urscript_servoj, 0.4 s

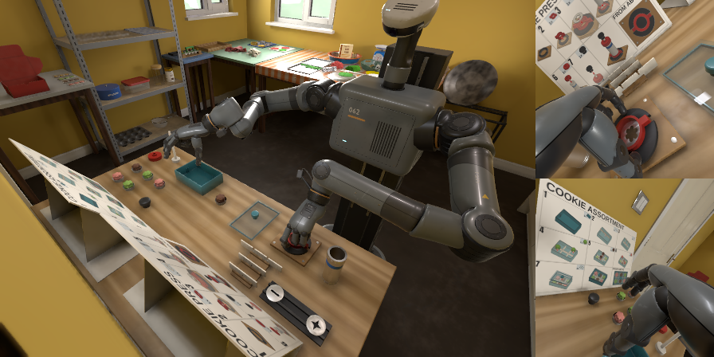R joints -2 70 0 128 19 -84 83, 536 -447 168, 31 -14 -94, 63 -71 31, 86, tips 16 -5 124, 28 97 125, 6 98 125, -13 40 67. L joints 62 39 -65 116 -144 94 -96, 456 -20 29, 0 1 -100, -100 -4 0, 42, tips 17 -5 117, 27 -84 116, 6 -44 74, -13 -40 66. Torso joints 572. Base. Camera 893 229 647, -60 -51 -62, -66 75 2
servoj([-0.0365, 1.2278, -0.0073, 2.2304, 0.3346, -1.4696, 1.4497]) # right
rq_move(27) # right
set_thumb([0.016, -0.005, 0.124]) # right
set_index([0.028, 0.097, 0.125]) # right
set_middle([0.006, 0.098, 0.125]) # right
set_ring([-0.013, 0.040, 0.067]) # right
servoj([1.0793, 0.6799, -1.1275, 2.0239, -2.5218, 1.6357, -1.6776]) # left
rq_move(143) # left
set_thumb([0.017, -0.005, 0.117]) # left
set_index([0.027, -0.084, 0.116]) # left
set_middle([0.006, -0.044, 0.074]) # left
set_ring([-0.013, -0.040, 0.066]) # left
set_torso([0.572])
set_base([0.000, 0.000, 0.0000])

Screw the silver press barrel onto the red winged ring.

servoj([-0.0364, 1.2278, -0.0085, 2.2303, 0.3336, -1.4692, 1.4503]) # right
set_thumb([0.017, -0.006, 0.124]) # right
set_ring([-0.013, 0.040, 0.066]) # right
servoj([1.1088, 0.6879, -1.0710, 2.0478, -2.4744, 1.6866, -1.6991]) # left
rq_move(156) # left
set_thumb([0.017, -0.009, 0.115]) # left
set_index([0.027, -0.083, 0.116]) # left
set_ring([-0.013, -0.040, 0.067]) # left
